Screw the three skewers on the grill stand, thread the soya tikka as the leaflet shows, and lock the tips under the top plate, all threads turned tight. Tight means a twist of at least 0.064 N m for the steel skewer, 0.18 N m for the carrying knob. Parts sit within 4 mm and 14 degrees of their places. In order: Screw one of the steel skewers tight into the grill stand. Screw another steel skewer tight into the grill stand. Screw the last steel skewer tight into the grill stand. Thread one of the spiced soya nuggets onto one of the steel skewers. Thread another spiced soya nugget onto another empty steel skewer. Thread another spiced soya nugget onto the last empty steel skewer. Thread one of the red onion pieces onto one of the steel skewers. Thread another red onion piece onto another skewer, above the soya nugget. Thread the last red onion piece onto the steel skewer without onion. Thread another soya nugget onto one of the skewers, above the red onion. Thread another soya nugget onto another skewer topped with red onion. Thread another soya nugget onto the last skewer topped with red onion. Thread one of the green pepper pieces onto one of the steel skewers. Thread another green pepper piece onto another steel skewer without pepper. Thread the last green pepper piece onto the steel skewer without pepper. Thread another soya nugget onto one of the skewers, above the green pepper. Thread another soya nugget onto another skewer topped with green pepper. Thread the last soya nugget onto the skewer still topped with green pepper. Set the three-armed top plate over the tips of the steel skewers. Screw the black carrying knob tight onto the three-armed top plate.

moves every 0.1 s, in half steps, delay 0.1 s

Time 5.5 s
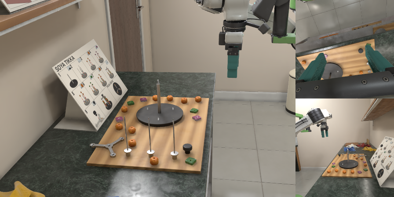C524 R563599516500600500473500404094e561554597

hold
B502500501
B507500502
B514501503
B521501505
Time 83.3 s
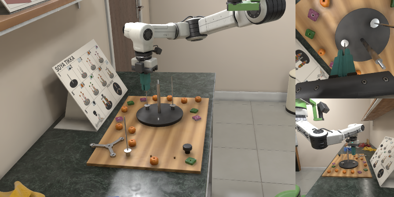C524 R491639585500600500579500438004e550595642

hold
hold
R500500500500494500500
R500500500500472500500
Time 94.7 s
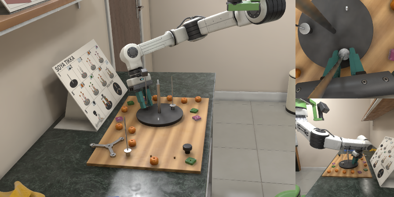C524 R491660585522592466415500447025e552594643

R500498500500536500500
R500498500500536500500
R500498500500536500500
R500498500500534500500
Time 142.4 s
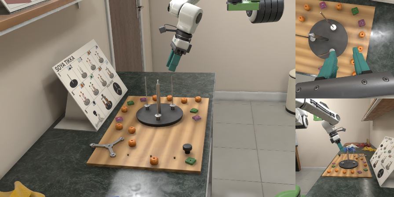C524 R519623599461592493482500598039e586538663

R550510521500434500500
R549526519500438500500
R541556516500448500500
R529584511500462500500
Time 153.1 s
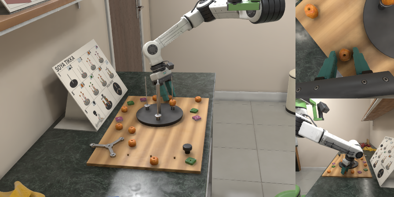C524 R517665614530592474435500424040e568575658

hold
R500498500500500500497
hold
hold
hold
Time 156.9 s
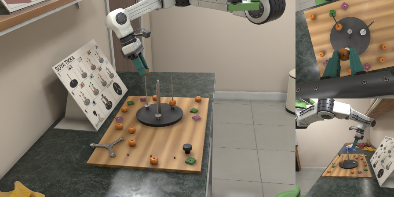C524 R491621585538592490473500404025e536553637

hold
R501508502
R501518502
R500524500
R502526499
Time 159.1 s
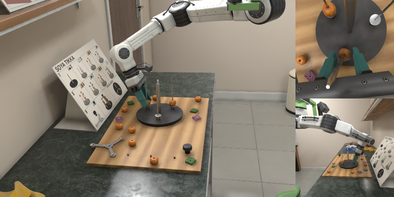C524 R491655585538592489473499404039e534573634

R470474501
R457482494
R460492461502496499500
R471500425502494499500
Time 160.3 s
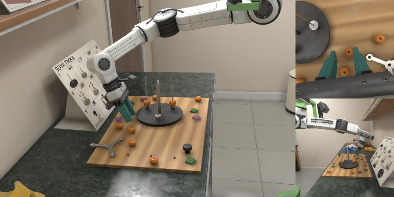C524 R476652546539592492481500402039e515576600

hold
hold
hold
R502510499
R502524499
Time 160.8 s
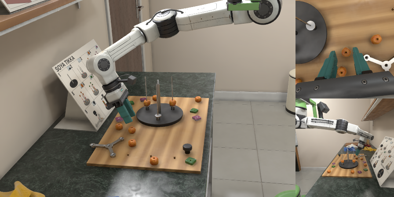C524 R476652545539592492481500402039e515576600

R502542499
R500552500
R502548499
R500534500
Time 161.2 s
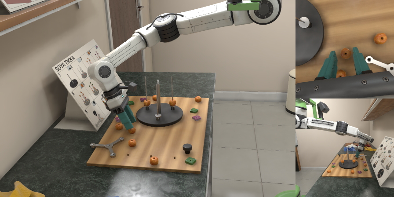C524 R476661545539592492481500402039e516582597

R500516500
hold
hold
R500500500501500502497
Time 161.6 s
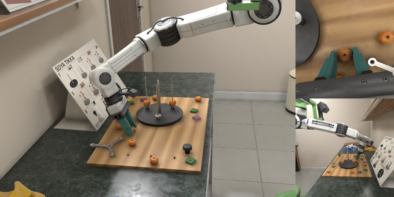C524 R476665545539592492481500402039e516583596

hold
hold
hold
R500498500499500498497
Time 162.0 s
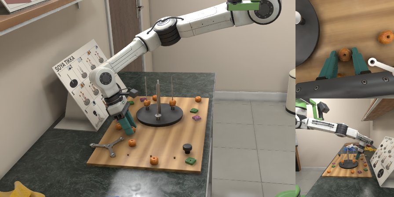C524 R476665545538592492481500402036e516583596

hold
R502500499500500500497
hold
R500500500500500500497
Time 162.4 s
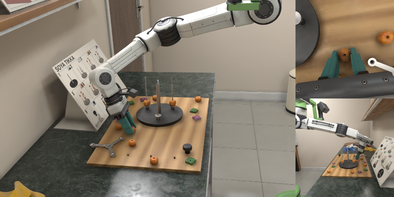C524 R476665545539592492481500402030e516583596

hold
R500498500500500500497
hold
R500498500500500500497
R500500500500500500497
R500500500500500500497
R500500500500500500497
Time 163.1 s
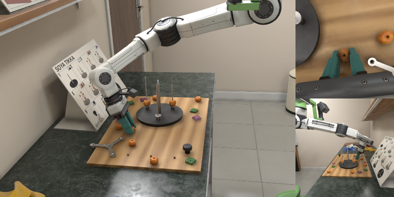C524 R476665545539592492481500402027e516583596

hold
R502498499500500500497
hold
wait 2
R501482502
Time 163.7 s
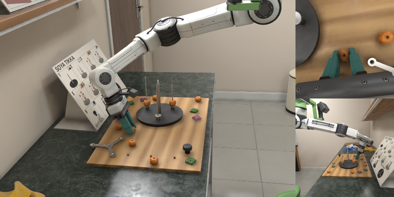C524 R476665545539592492481500402026e516583596

R504460505500498500500
R521428512500494500500
R542404522500492500497
R557390537500490500500
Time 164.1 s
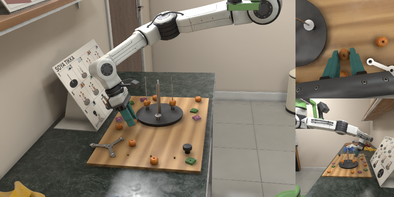C524 R481651548539592494484500401026e517574605

R568388541502486499500
R573388543502486499500
R571392542499486498500
R560410538499488498500
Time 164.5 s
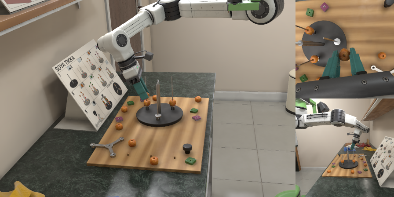C524 R495628556539592498494500400026e523559621

R546434527501490497500
R530470517
R517498508499498498500
R506508504
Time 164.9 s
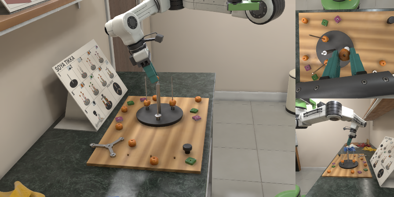C524 R502621561539592500499500400026e527555627

R503504501
hold
hold
hold
R499508498
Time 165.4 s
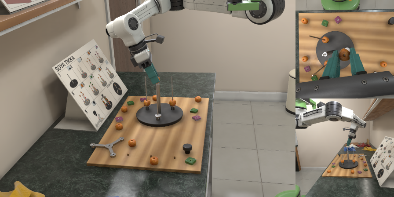C524 R502621561540592500499500400026e527555627

R499516498
R502522499
R502526499
R500538500
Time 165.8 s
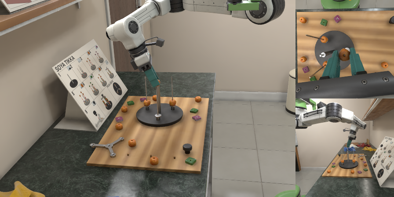C524 R502626561540592499499500400026e527558627

R500552500
R500572500
R500586500
R500590500
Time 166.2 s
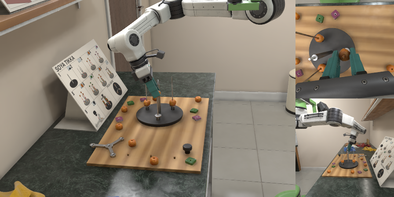C524 R502640561540592500499500400026e526566625

R502584499
R500566500
R500542500500500500513
R500520500
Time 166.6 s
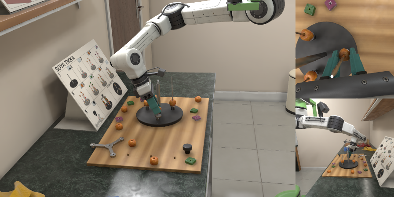C524 R502654561540592500499500400026e526575623

R500506500
hold
hold
hold
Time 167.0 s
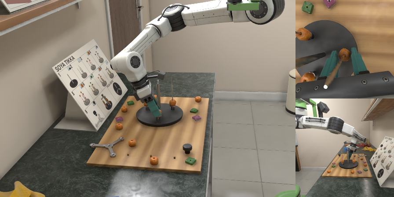C524 R502655561540592500499500400039e526575623

hold
hold
R500484500
R496472502500504500500
R480474505500516500500
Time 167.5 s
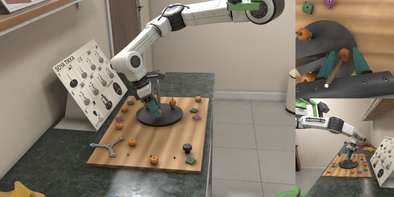C524 R502653561540592499498500400039e526573624

R463484511500532500500
R445494515500550500500
R432500519500562500500
R424504522500568500500
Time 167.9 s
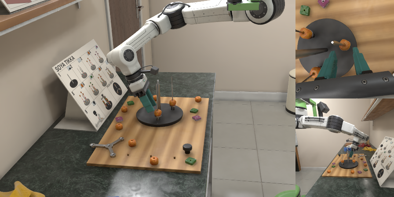C524 R493651563538592488471500404039e527574625

R422504523500568500500
R422504521501570502500
R422504521501568502500
R426504521501566502500
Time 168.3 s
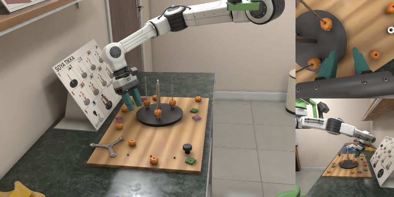C524 R478651567530592473433500426039e528577626

R432504519500560500500
R450502515500544500500
R468502508501528502500
R486500504
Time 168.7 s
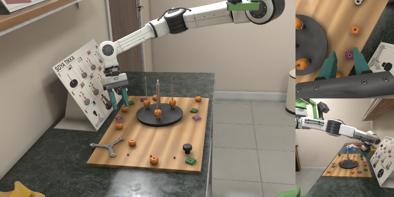C524 R464652571516592463407501462039e528579625

hold
R500498500500500500500
hold
R500500500
hold
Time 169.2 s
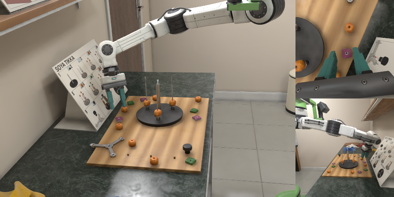C524 R462652572514592463406501465039e528579625

R500504500500504500500
R499510498498510501500
R499526498498514501500
R500550500500514500500
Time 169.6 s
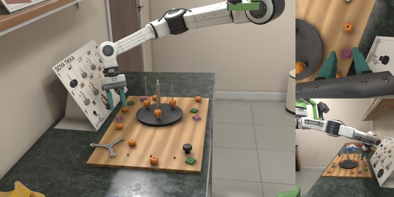C524 R462655571512592461404500471039e529581626

R500556500502510499500
R500546500500506500500
R500526500
R500512500
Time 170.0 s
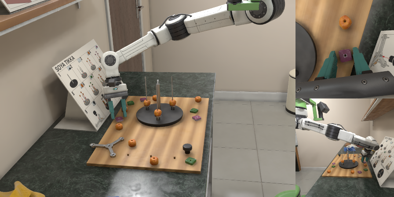C524 R462665572510592461403500476039e530587624

hold
hold
R500498500501500502497
hold
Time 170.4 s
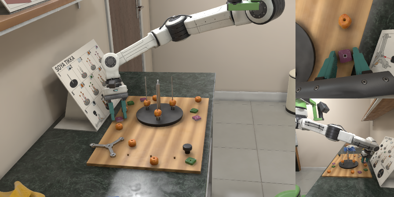C524 R462665571510592461403500476039e530587624

hold
R500500500500500500497
R500500500500500500497
R502500499500500500497
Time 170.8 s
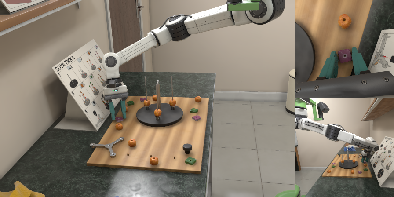C524 R462665572509592461403500476033e530587624

R502498499500500500497
R500498500500500500497
R500498500500500500497
R500500500500500500497
